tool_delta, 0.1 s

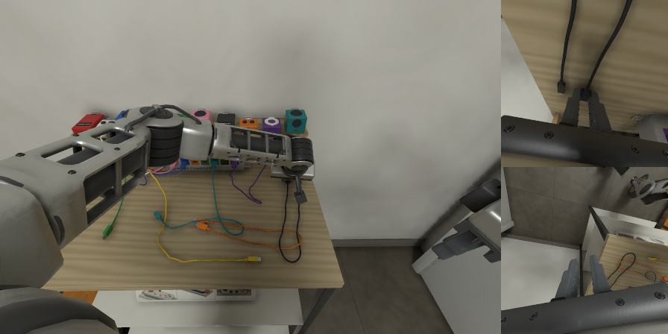R 300 310 165, -8 98 16, -90 0 -44, 19. L 116 481 480, 5 87 50, -99 0 11, 15. Base. Head 25 42. Camera 504, 0 67 74, 100 0 0

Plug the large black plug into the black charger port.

R500500499 L504502458500500500486 B500500500
